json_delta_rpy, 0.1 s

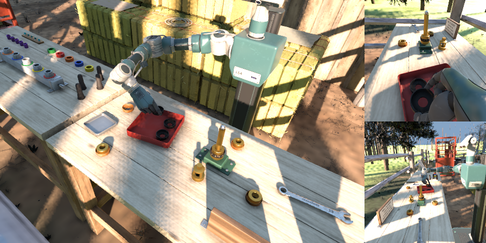R 465 -246 68, -48 24 -84, 44 90 0, 33, tips 14 14 124, 14 78 125, 7 45 62, -10 43 56, -22 42 51. Base. Camera 1125 300 731, -65 -40 -65, -56 83 5

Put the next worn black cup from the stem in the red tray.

{"arm": {"position": {"x": -0.1, "y": -0.3, "z": -8.8}, "grip": 0.18}}
